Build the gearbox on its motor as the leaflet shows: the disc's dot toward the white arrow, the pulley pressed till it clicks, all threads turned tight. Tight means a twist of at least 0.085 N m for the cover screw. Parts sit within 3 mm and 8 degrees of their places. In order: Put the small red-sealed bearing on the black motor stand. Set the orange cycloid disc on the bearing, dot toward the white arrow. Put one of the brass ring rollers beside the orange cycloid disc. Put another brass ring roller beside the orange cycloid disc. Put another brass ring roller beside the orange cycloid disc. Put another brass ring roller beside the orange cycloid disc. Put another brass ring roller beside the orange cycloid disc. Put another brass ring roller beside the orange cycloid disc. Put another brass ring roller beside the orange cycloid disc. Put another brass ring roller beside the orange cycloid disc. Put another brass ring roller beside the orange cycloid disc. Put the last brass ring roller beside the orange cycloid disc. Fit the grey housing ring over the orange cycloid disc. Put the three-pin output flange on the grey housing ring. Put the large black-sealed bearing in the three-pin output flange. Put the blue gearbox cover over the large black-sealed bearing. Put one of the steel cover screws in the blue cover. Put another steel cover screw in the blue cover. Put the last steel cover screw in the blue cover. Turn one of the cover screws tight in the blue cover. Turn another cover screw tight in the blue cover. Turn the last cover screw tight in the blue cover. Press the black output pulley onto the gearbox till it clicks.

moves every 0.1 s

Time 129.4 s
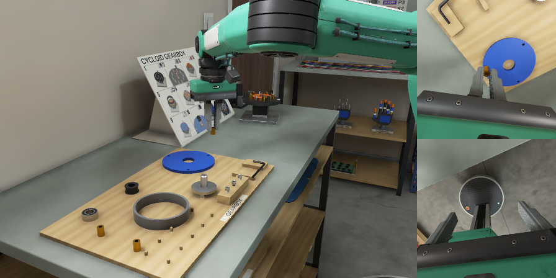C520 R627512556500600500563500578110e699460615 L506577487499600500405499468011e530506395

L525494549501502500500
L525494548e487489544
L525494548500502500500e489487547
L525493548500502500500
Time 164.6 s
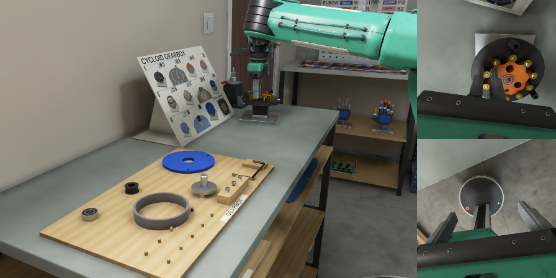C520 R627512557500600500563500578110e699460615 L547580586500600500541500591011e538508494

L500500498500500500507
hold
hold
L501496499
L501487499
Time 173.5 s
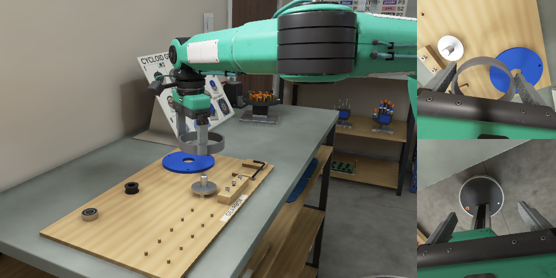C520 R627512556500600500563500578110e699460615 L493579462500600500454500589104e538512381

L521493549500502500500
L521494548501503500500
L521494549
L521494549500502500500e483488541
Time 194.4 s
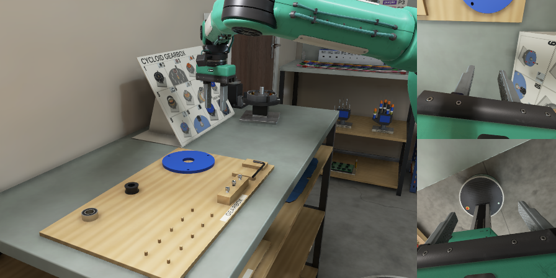C520 R627512556500600500563500578110e699460615 L506572517500600500419500559043e522500428

L473505454500497500500
L473505453500496500500
L473504452e506506468
L473504452499497501500e507505470
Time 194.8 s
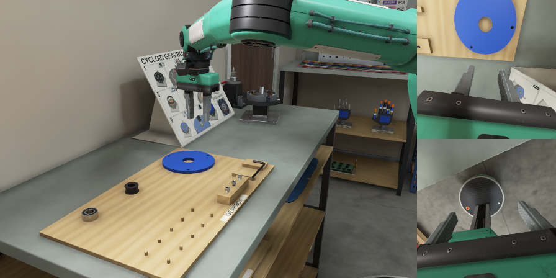C520 R627512556500600500563500578110e699460615 L493575496500600500416500555043e525503411

L474504454500497501500e508506471
L473505453500497500500
L473505452500496500500
L474505454499497500500
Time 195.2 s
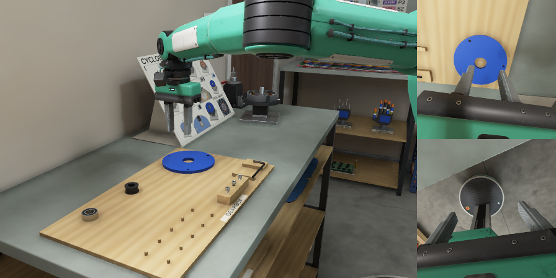C520 R627512556500600500563500578110e699460615 L481578476500600501414500550043e529507398

L473504453499497500500
L473504453500497501500
L473505453500497501500e507505485
L474504454500497500500e505502490
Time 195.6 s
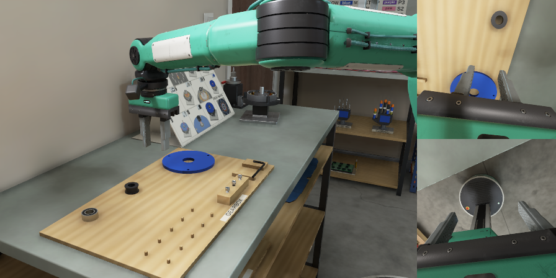C520 R627512556500600500563500578110e699460615 L469580456500600501412500547043e533510389

L474503454499497500500
L473504453499497501500
L474504454500496501500
L475504455500496501500
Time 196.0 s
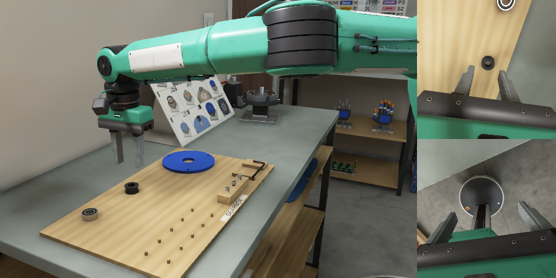C520 R627512556500600500563500578110e699460615 L457582435500600501409500542043e535512385

L476504458499496501500
L479504464499496500500
L482504469500497500500
L485505473
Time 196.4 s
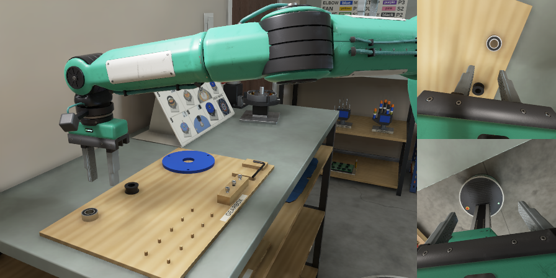C520 R627512556500600500563500578110e699460615 L447585420501600501407501537043e534515387

L487508475e494502510
L488512478499500501500
L491514484
L496513491
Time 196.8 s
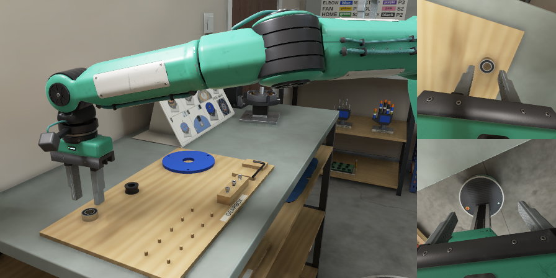C520 R627512556500600500563500578110e699460615 L442591412501600500407500537043e532516390

L500508497
hold
hold
hold
hold
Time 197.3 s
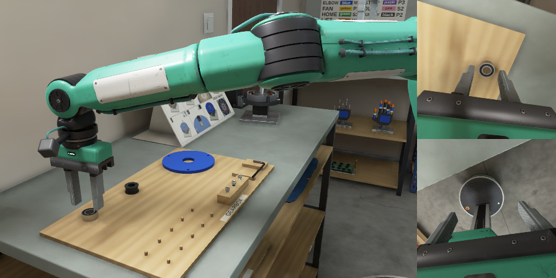C520 R627512556500600500563500578110e699460615 L442593411500600500407500537043e531517391

hold
hold
L502498502
hold
hold
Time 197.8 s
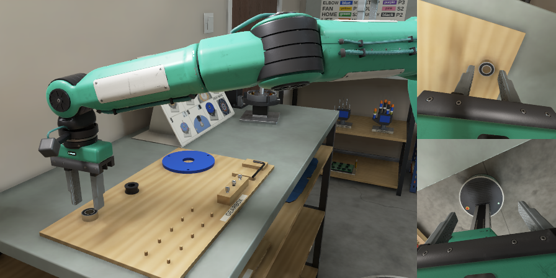C520 R627512556500600500563500578110e699460615 L442593412500600500407500537043e531517391

L502498501
hold
hold
L502501500
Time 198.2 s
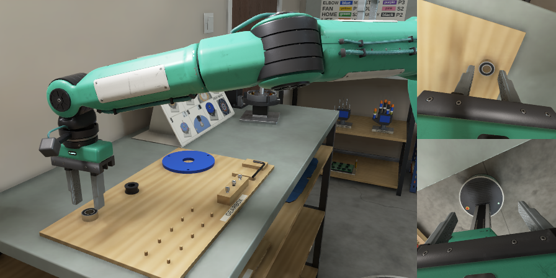C520 R627512556500600500563500578110e699460615 L442593412500600500407500537043e531517391

L502505501
L501510501
L501513501
L502511501
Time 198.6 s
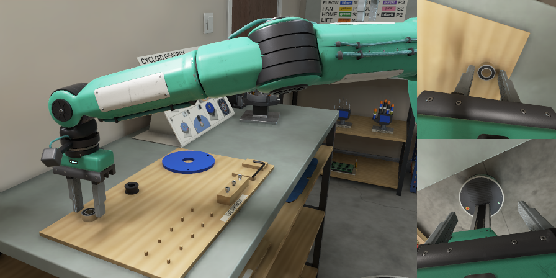C520 R627512556500600500563500578110e699460615 L442598413500600500407500537043e531519392

L502506500
hold
hold
L502498500500500500460
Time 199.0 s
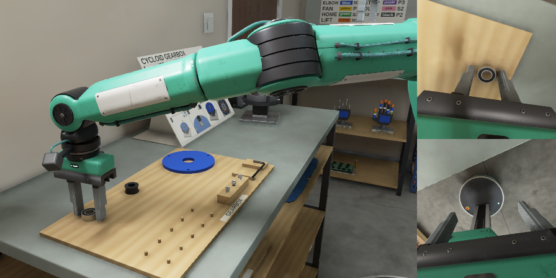C520 R627512556500600500563500578110e699460615 L443599413500600500407500537043e531520392

L501499500500500500460
L501499500500500501461
hold
L502499500500500500500
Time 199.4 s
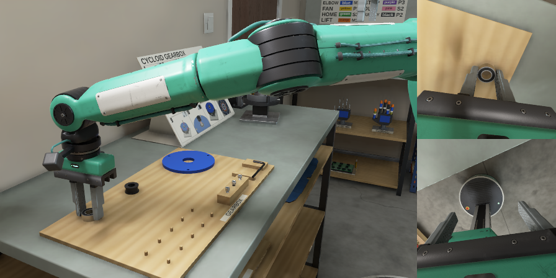C520 R627512556500600500563500578110e699460615 L442599413500600500407500537031e531520392

hold
hold
L502489500
L502480501
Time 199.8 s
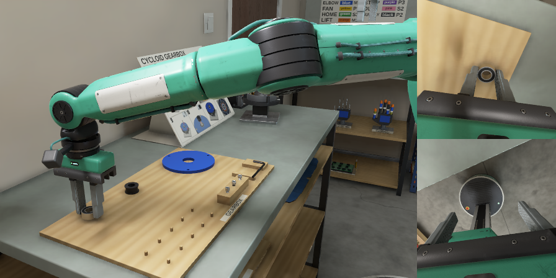C520 R627512556500600500563500578110e699460615 L442597412500600500407500537031e531519391

L503475504
L507477509
L515480522
L523483536
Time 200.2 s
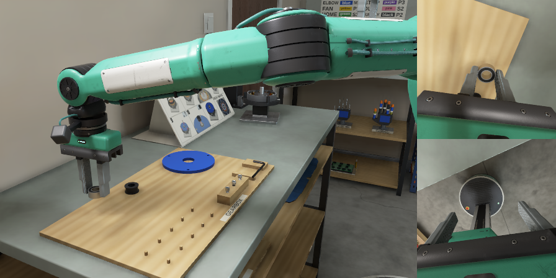C520 R627512556500600500563500578110e699460615 L447588419500600500407500537031e533516388

L527487545e503491496
L529490546e500492500
L529492546e500493502
L529492546
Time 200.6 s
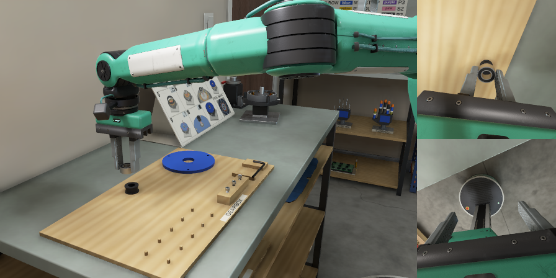C520 R627512556500600500563500578110e699460615 L459584439499600499407499538031e534512386

L529492546
L529492546
L529492546
L529492546
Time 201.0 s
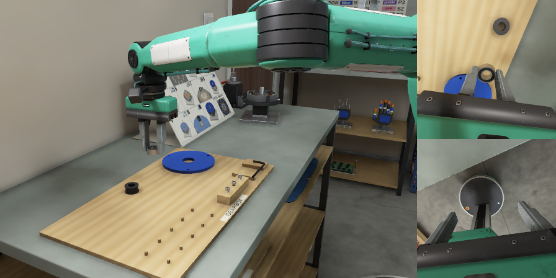C520 R627512556500600500563500578110e699460615 L470581459499600499407500537031e533511389

L529493546e491492519
L529492547e490489523
L528491546
L529492546
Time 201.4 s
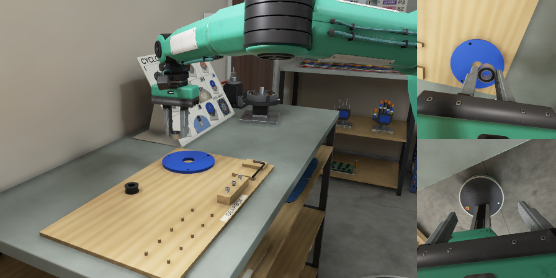C520 R627512556500600500563500578110e699460615 L483578479500600500407500537031e529507398

L529492545
L529492546
L529492546e491490534
L528492545e492489536
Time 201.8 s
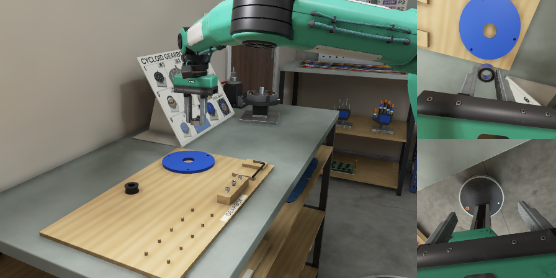C520 R627512556500600500563500578110e699460615 L495576499500600499407500537031e525504410

L528491545e493491537
L528492545e494493538
L529492546e495494541
L529492546e497494541
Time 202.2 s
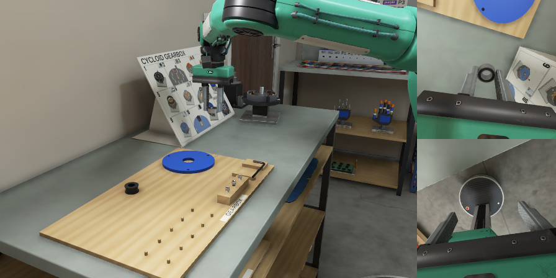C520 R627512556500600500563500578110e699459615 L507573519500600499407500538031e522500426

L528492545e499494542
L528492545e501494543
L528492545e503495544
L528492545e505496545
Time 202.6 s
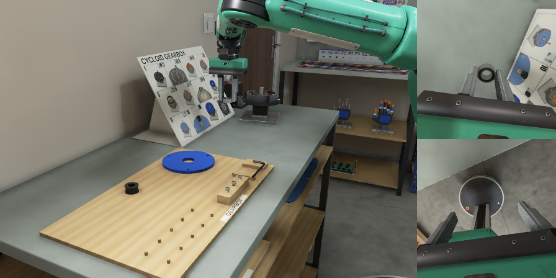C520 R627512556500600500563500578110e699460615 L519570538500600499407500538031e523497445

L528492545e507497545
L529492546501500500500e509498546
L528493545e511500546
L528493544e514499545
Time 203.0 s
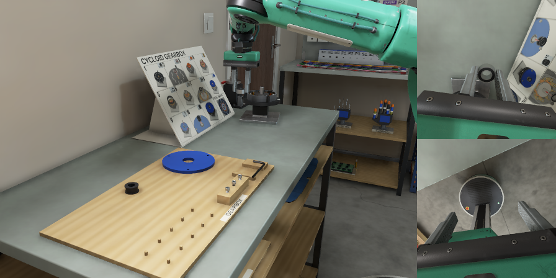C520 R627512556500600500563500578110e699459615 L531567558500600500407500537031e527495464

L528493544
L528493545
L529494545
L528495544
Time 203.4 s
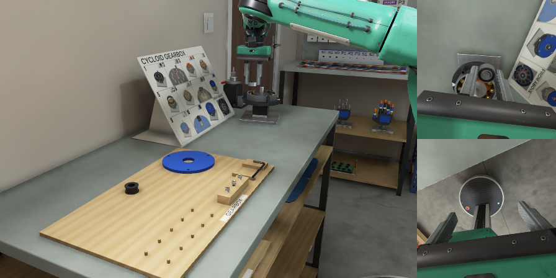C520 R627512557500600500563500578110e699460615 L543565578500600500407501537031e535496484

L525497541
L522499535
L518504527
L513508519
